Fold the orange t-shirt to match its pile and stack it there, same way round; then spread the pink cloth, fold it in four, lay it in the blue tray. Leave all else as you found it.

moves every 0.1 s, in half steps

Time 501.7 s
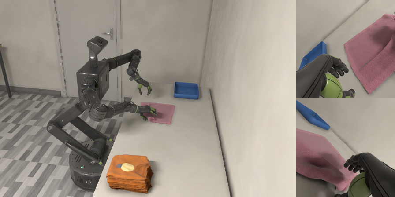C528 R515753652543589515584454529069t515505624i521589625m504589625r487590622l472592608e435700575 L505740722507600499401507514043t515482624i521424625m504424625r488424622l472422609e482683802

R480502499499504506500
R482502499499506506500
R482500499497504506500
R482500499497504506500t500498500
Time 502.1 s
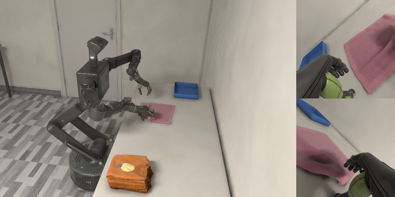C528 R511754651539591512587459527068t515506624i521589625m504589625r487590622l472592608e434699574 L505740722507600499401507514043t515482624i521424625m504424625r488424622l472422609e482683802

R482500499499504506500t500497500
R482498500499504506500
R484498498497504506500
R484498498497504506500
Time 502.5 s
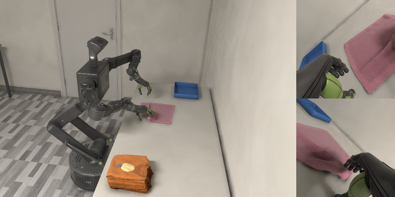C528 R507754651535593510590463525070t515504624i521589625m504589625r487590622l472592608e433698574 L505740722507600499401507514043t515482624i521424625m504424625r488424622l472422609e482683802

R484500498499504506500t501500500
R484500500499502506500t500501500
R484498500499502504500t500501500
R486498500499504504500
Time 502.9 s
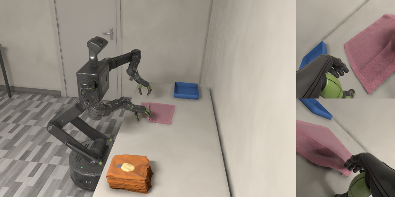C528 R504754650531595508592468523070t515504624i521589625m504589625r487590622l472592608e433697574 L505740722507600499401507514043t515482624i521424625m504424625r488424622l472422609e482683802

R486500498499504504500
R486502500499502504500
R488502500499502504500
R490502501499502504500
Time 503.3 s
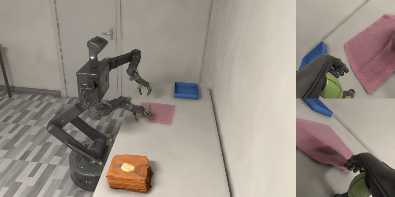C528 R501755650528596506593472521069t515505624i521589625m504589625r487590622l472592608e433697574 L505740722507600499401507514043t515482624i521424625m504424625r488424622l472422609e482683802

hold
R498500500
Rt501498500
hold
Rt501501500i500499500m500499500r500494500l500494501
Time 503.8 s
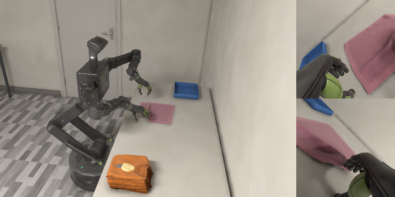C528 R500755650527596506594473521068t515506624i521589625m504589625r487590622l472591608e433697574 L505740722507600499401507514043t515482624i521424625m504424625r488424622l472422609e482683802

R498498500501502504500t501507500i500496500m500498500
R498496500499506506500t501513500i499493500m500496500r500495500
R498496502499506506500t501517499i499491500m500494500r500497500l500498500
R498496502499504506500i500492500m500494500r500495500l500496500
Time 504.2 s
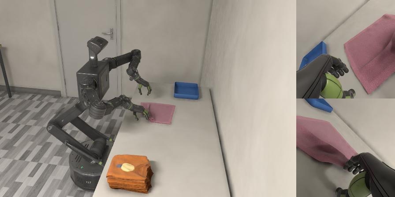C528 R500755650522597504596477518047t516520624i521581625m504584625r487583622l473585609e434696575 L505740722507600499401507514043t515482624i521424625m504424625r488424622l472422609e482683802

R500496502499504506500t499498500m500495500r500495500
R500496502499504504500t499495501i500496500m500495500r500495500l500496500
R500498502499502504500t499496500i500499500m500498500r500495500l500496500
R502498502t500505500i500498500l500496500
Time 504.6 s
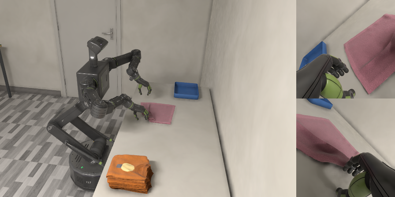C528 R500755650518598503597481516045t515518624i521577625m504579625r487576622l473579609e437695576 L505740722507600499401507514043t515482624i521424625m504424625r488424622l472422609e482683802

R502498502500502502500t500502500i500498500m500496500
R502500502501502504500t500502500i500496500m500495500r500497500l500497500
R504500501499502504500m500495500r500498500
R505500503498502502500t500501500i500499500m500499500r500497500l500497500
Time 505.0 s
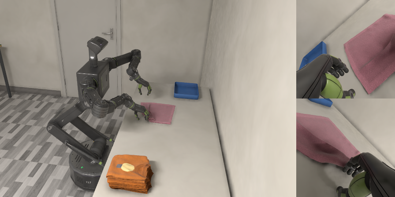C528 R501755650516599503598484515038t515521624i521573625m504574625r487574622l472576609e438694576 L505740722507600499401507514043t515482624i521424625m504424625r488424622l472422609e482683802

R505500503500502502500t500507499i500497499m500499499
R504502501t500502500i500497500m500497500r500498500l500498500
R504502501498500502500t500504500i500497500m500498500
R502500502498500502500t500499500i500499500m500497500
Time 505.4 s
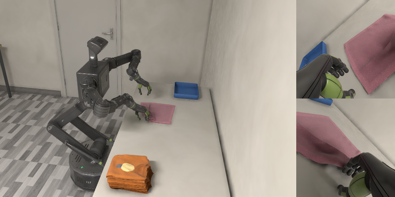C528 R502756651514599502598486514031t515525624i521570625m504572625r487571622l472573609e440694577 L505740722507600499401507514043t515482624i521424625m504424625r488424622l472422609e482683802

Rt500505499i500498500m500499500r500495500l500495500
R500498500t500498500i500501500m500499500r500499500l500499500
Ri500501500r500501500l500501500
hold
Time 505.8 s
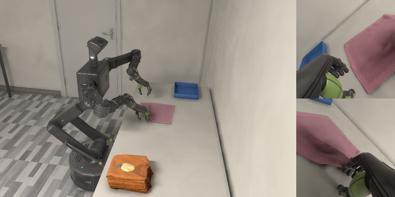C528 R503756650514599502598486514031t515524624i521570625m504571625r487570622l472572610e441694577 L505740722507600499401507514043t515482624i521424625m504424625r488424622l472422609e482683802

hold
R500498502
R505498503
R508498503
R510498503
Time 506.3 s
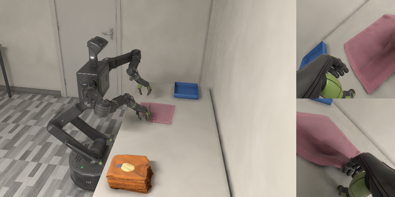C528 R504756651514599502598486514032t515523624i521571625m504571625r487571622l472573610e442694578 L505740722507600499401507514043t515482624i521424625m504424625r488424622l472422609e482683802

R512498502500502500500
R512498502
R513496504
R513496504
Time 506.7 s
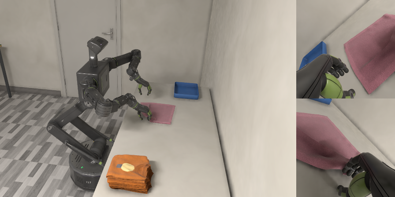C528 R507756651514599502598486513032t515523624i521570625m504571625r487571622l472573610e444694579 L505740722507600499401507514043t515482624i521424625m504424625r488424622l472422609e482683802

R510498503
R510498501
R510498501
R508498503
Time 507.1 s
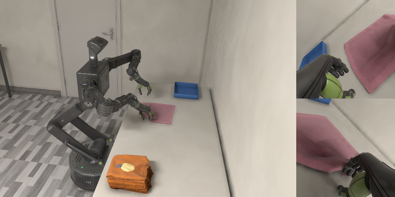C528 R510756652514599502598486513032t515523624i521570625m504571625r487571622l472573610e445694580 L505740722507600499401507514043t515482624i521424625m504424625r488424622l472422609e482683802

hold
hold
hold
R500500500500500502500
R504500501501500504500
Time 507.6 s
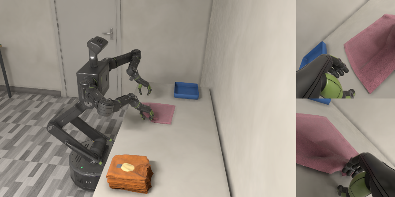C528 R510756652514599502598486513032t515523624i521570625m504571625r487571622l472573610e446694580 L505740722507600499401507514043t515482624i521424625m504424625r488424622l472422609e482683802

R506498503499500504500e511486507
R506496503499500504500
R507496505499500504500
R506498503499500506500
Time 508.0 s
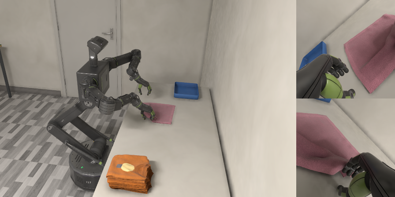C528 R512756652510599501599490513032t515523624i521570625m504571625r487571622l472573610e448692582 L505740722507600499401507514043t515482624i521424625m504424625r488424622l472422609e482683802

R506498503
R505498503501500504500
hold
hold
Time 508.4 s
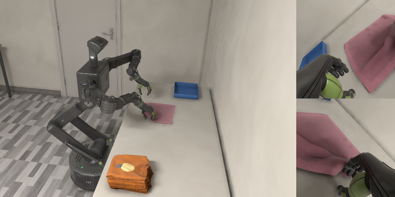C528 R513757653507600501599493513032t515523624i521570625m504571625r487571622l472573610e450691583 L505740722507600499401507514043t515482624i521424625m504424625r488424622l472422609e482683802

hold
R500500500
R504500501
R504500501498498498500
R504498501
